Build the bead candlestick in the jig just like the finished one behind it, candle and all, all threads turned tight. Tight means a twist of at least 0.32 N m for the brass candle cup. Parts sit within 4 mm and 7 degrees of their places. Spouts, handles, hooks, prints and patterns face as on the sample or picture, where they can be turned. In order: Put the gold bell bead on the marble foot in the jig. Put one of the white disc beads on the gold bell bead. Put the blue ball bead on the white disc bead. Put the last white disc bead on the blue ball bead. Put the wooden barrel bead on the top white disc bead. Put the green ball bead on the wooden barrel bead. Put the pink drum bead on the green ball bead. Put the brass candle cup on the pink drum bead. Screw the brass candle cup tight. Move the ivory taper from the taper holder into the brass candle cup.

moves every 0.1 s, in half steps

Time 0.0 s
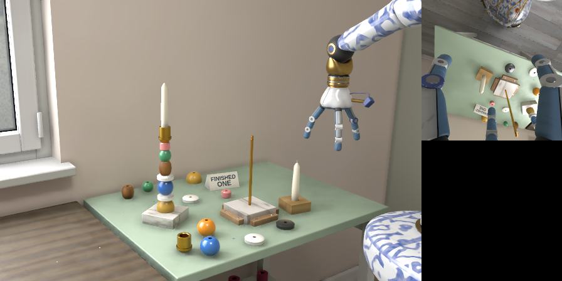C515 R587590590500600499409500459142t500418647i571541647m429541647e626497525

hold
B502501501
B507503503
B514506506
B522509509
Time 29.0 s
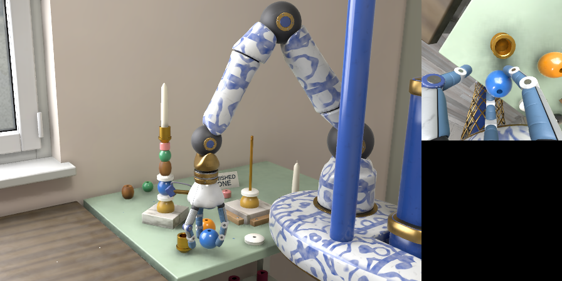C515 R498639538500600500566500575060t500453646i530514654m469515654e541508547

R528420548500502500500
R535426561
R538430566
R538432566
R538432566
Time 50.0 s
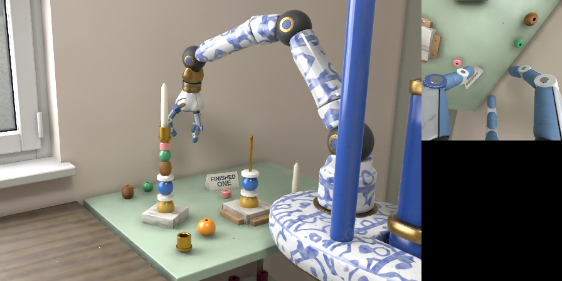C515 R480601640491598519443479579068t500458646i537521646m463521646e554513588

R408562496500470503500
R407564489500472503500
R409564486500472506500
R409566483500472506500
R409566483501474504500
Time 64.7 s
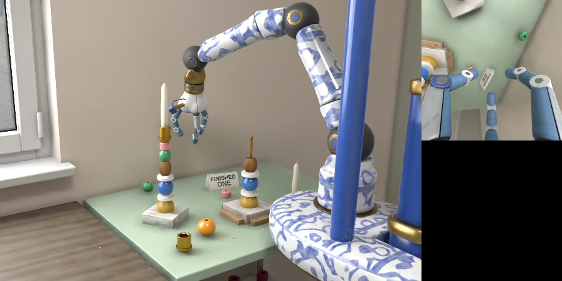C515 R486598631495597525471475592053t500466646i530518647m469517647e556510584

R419560547499480501500
R425566544499480501500
R429570542499480501500e445584552
R429574542499482501500
R429576542497482503500
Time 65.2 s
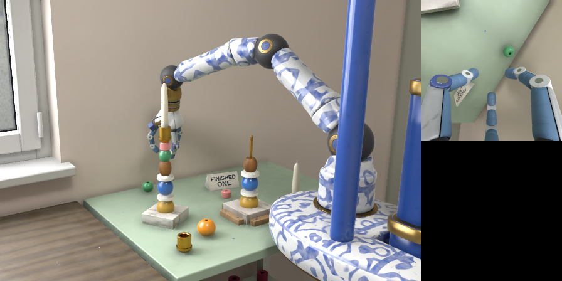C515 R464617644492598520453479586053t500466646i530518647m469517647e540532599

R429574540497480503500
R436576538499480501500
R446578534499482501500
R465568521500486503500
R483550511500490503500
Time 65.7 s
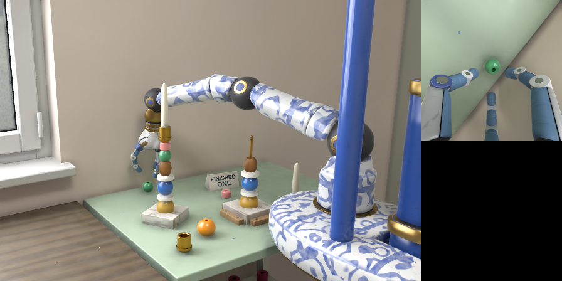C515 R449636652489598515440482578053t500466646i530518647m469517647e526561602

R496526504
R499510501
hold
hold
R499518501
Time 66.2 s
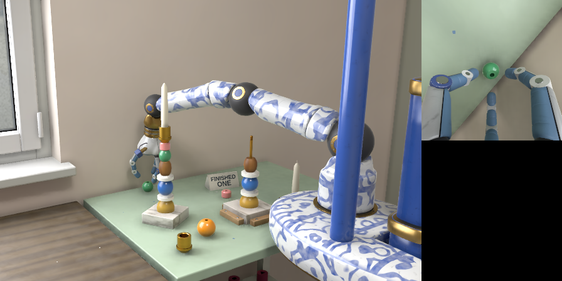C515 R449640653488598515439481577053t500466646i530518647m469517647e525564602

R497538503
R494546503
R494540503501498499500
R497524503
hold
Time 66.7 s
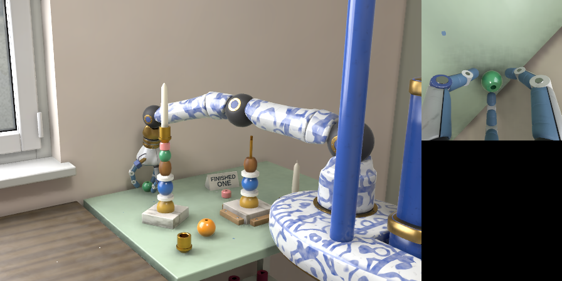C515 R448649654489598515438481576053t500466646i530518647m469517647e522572601

hold
R500500500
hold
Rt500502500i498498500m503499500
Rt500504500i496497500m504498500
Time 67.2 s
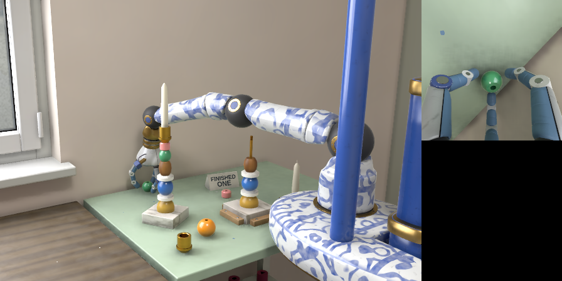C515 R448649654489598515438481576051t500467646i529517647m471517647e522572601

Rt500504500m504498500
Rt500504500i496498500m504498500
Rt500504500i496498500m504498500
Rt500504500i496498500m504498500
Rt500504500i496498500m504498500
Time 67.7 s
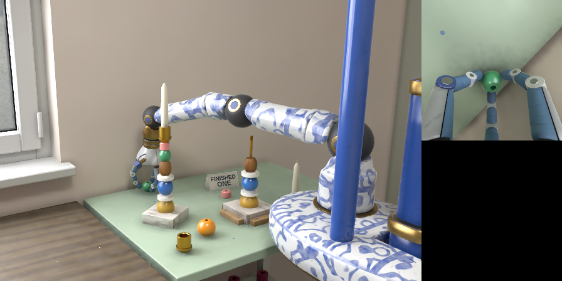C515 R448649654489598515438481576037t500473646i523513647m476513647e522572601

Rt500504500i496498500m504498500
Rt500504500i496498500m504498500
Rt500502499i497498498m503498498
Rt500507497i491494495m510494495
Rt500512495i485491492m515491492
Rt500513495i484491493m516491493
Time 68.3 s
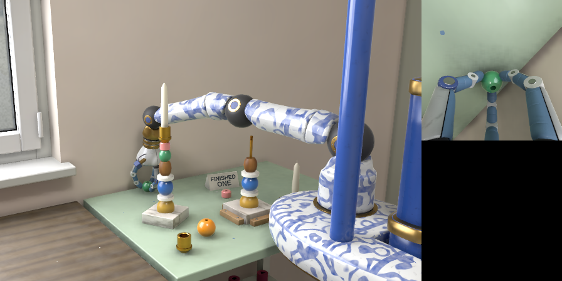C515 R448649654489598515438481576032t500475646i521512646m479512646e522572601

hold
Rm515490493
Rt500510496i487494494m513492494
Rt500508497i490495496m510493496
R501496499
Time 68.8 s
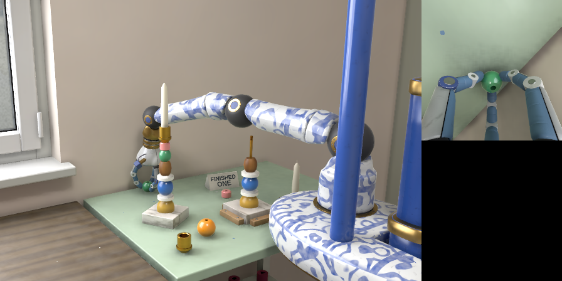C515 R448649654489598515438481576032t500476646i520512646m479512646e522572601

R503478497
R507454496m511493495
R523434489
R541424479
R559424469t500509496i489494495e571378514
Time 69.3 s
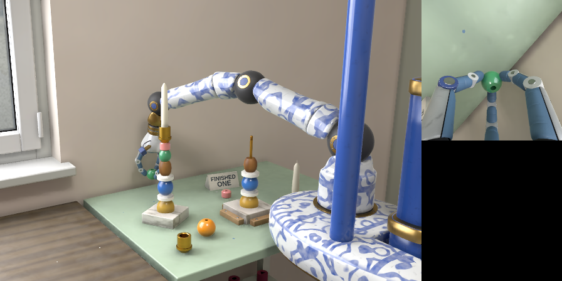C515 R454635651488598516438480576032t500476646i520512646m478512646e529555603

R572432462t500510496i488493495m513491494e575382504
R578438456t500512495i486492493m515490492e575390493
R579440455i485492493m516490492
R578440456497500500500
R578440459m515490493
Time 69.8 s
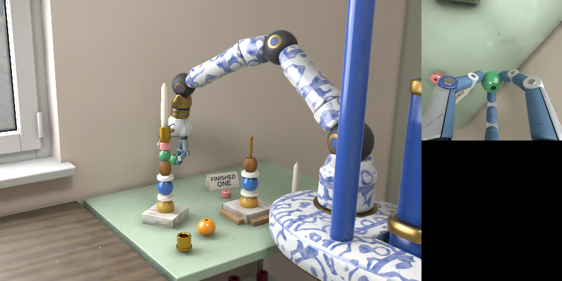C515 R471621641487598516438480576032t500476646i520512646m479512646e548527601

R579440458
R578440456
R576440458
R578440459
R576438458
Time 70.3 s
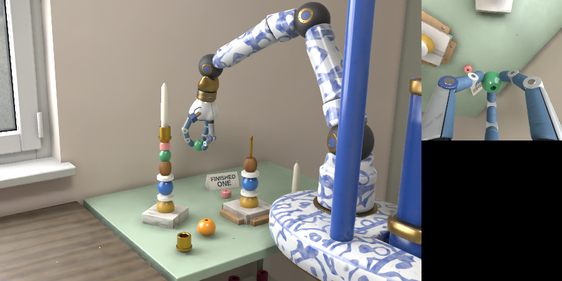C515 R494603629487598516438480576032t500476646i520512646m479512646e566508587

R578438456
R576440458
R576440458
R576440458
R578442456
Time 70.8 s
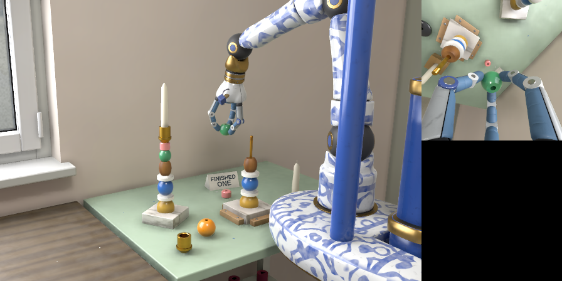C515 R514588617487598516439480576032t500476646i520512646m479512646e579496561

R579454455
R576468458
R564486465
R544498476e494508443
R523502489
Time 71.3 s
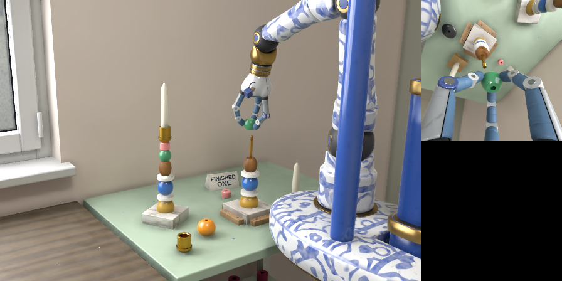C515 R530583609487598515439480576032t500476646i520512646m479512646e579496534

R507500496
R500498500499500499500
hold
hold
R501508487
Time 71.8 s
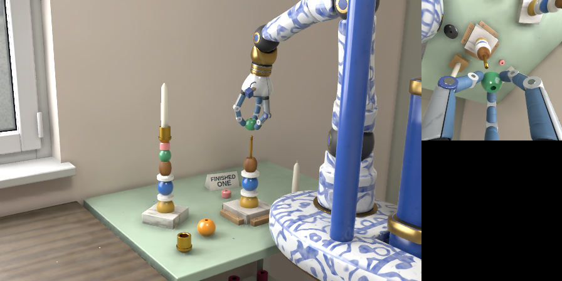C515 R530583608488598515438481576032t500476646i520512646m479512646e579496533

R503516477501500499500
R501520482i486491494
R500522492
R500526500
R500534500500498500500
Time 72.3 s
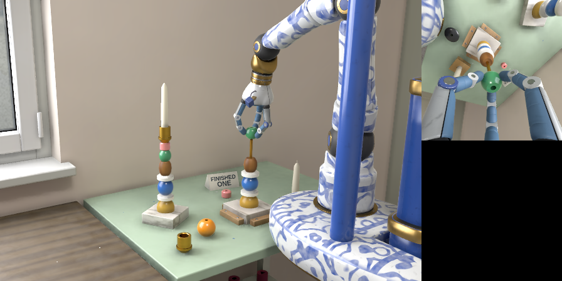C515 R531589605488598515438481576032t500476646i520511646m479512646e579496532

R500554500
R500568500
R500562500
R500544500
R500520500
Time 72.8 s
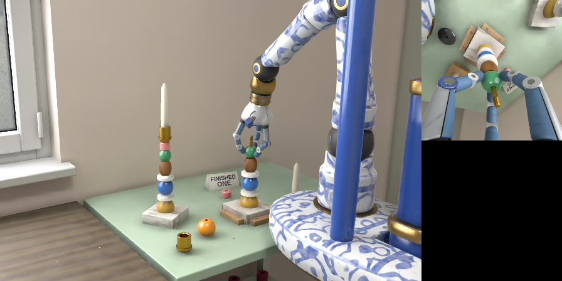C515 R531603605489598515438481576032t500476646i520511646m479512646e579495542

R500506500
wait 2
Rt500506498i493496497m508495497
Rt500501500i499500500m501500500
Rt500499500i501500500m499500500
Rt500499500i501501500m499501500
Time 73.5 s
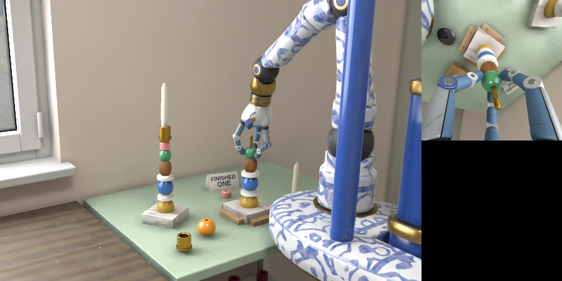C515 R531603605488598515438481576035t500474647i521512647m477513647e579495543

Rt500498500i502501500m498501500
Rt500497500i502501500
Rt500492500i508504500m493504500
Ri507504500m494503500
hold
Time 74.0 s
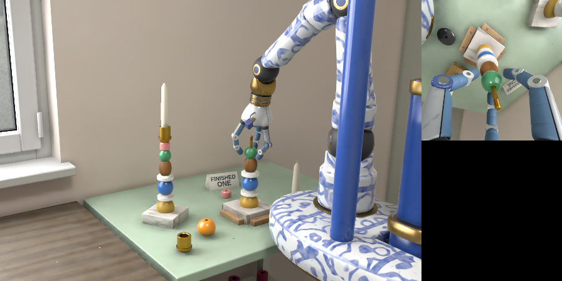C515 R531603605488598515438481576050t500466647i529516647m471516647e579495543

Rm498501500
hold
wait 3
R501478501t500502499i497499499m503498499
R504458504500502500500t500507498i491495497m509495497
R514456523499512501500t500502499i497498499m503498499
